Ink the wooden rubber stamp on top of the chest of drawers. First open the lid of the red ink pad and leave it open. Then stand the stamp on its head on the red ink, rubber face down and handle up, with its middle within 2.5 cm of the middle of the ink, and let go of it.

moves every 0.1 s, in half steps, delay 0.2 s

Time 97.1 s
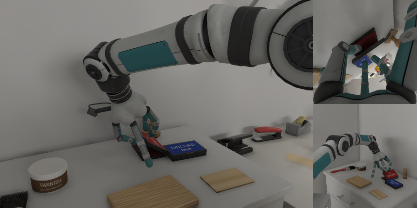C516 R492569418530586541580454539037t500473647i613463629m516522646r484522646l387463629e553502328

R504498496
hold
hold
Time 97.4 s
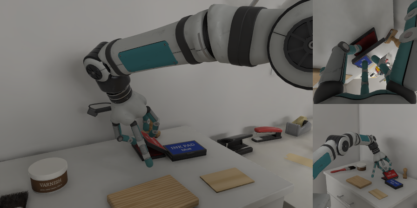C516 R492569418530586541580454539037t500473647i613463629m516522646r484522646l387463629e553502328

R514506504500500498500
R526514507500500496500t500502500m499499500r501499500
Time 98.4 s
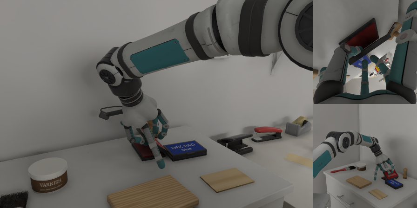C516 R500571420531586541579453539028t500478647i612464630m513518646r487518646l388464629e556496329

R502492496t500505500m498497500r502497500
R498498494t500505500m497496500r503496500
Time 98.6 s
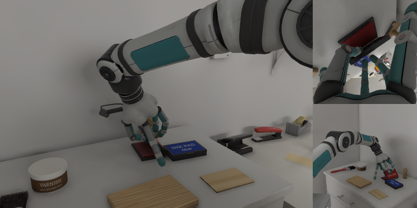C516 R500569421531586541579453539024t500481647i611464631m512517646r488517646l387464629e556496329

R500498494t500505500
R504496498t500505500m497496500r503496500
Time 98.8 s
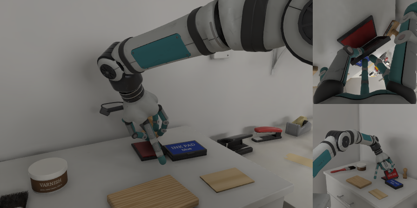C516 R500569420531586541579453539020t500484647i610464632m511515646r489515646l387464629e557495329

Rt500505500m497496500r503496500
Rt500505500m497496500r503496500
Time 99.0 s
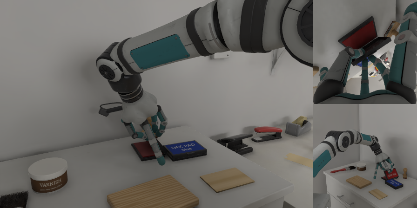C516 R500569420531586541579453539014t500487647i610464632m509513646r491513647l387464629e556495329

Rt500505500m497496500r503496500
Rt500500499m500500499r503495500
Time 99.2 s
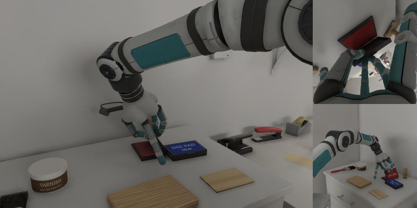C516 R500569420531586541579453539009t500490647i610464632m508511647r492511647l387464629e557495329

Rt500504498m498497498r502497498
Rt500508495i500500499m496494496r504495496l504501503
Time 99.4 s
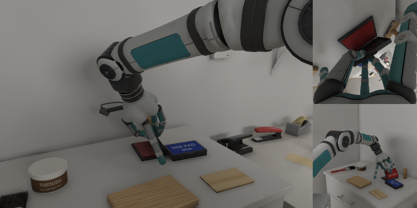C516 R500569420531586541579453539006t500491648i610464632m507510647r493510647l387464629e557495329

R502498496t500513492i497501503m493491494r505493493l506502505
R498496494498498504500i494502505r506492494l506502505
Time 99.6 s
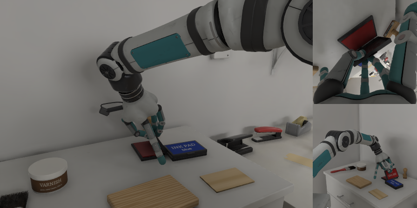C516 R500568420531586541579452539005t500491647i610464632m508510647r494509648l387464629e557495329

R494492492496498508500t500511494i494502504l506502505
R494490490494498516500t500510494i495502504l506502505
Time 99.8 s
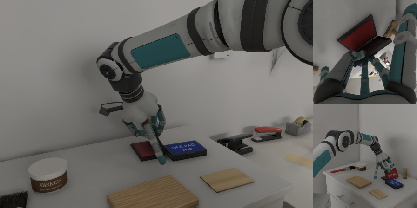C516 R500569420531586541579452539003t500493646i608465634m507509647r494509647l390465632e557495329

R492490490491496522500i494502504r506492494l506502504
R494488490487494528500i493502504m494491494l506502504
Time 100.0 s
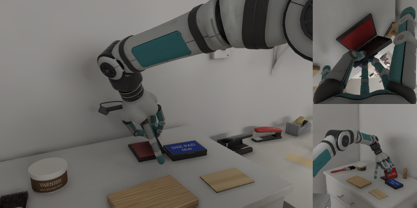C516 R499568420529587540579454540003t500494646i605466636m507509646r494509646l393465634e557494328

R492490490487494530500i495501503l507502504
R494490492485496532500i495501503l507502504
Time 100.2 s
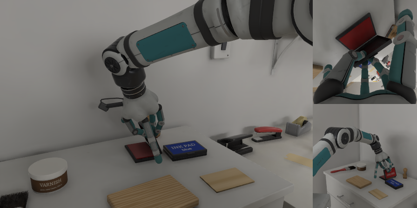C516 R498567419521590538583463542003t500494646i602467639m506509646r494509647l397467637e559490328

R494492492483496535500i495502503l507502504
R496492494483496537500
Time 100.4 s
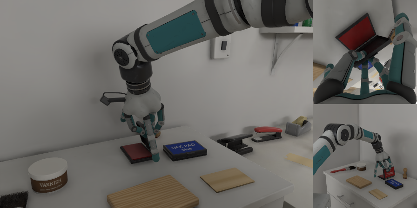C516 R496567418510594534585475546003t500494646i597469641m507509646r494509646l401468639e563485328

R496496492483496537500i498501501l505502503
R496500494483496535500i498500501l504501502
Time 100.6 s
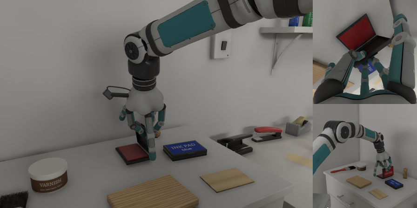C516 R495566417497596528587489548003t500494646i595469643m507509646r494509646l405469642e567482328

R494502494483494535500
R496502496483494535500
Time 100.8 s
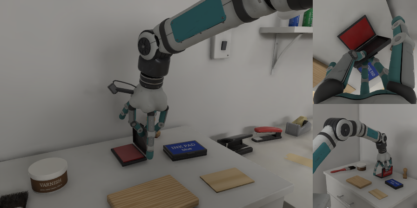C516 R494566416483596522587504550003t500494646i592470644m507509646r494509646l408470643e570479329

R498502496483496535500
R500506498483498535500
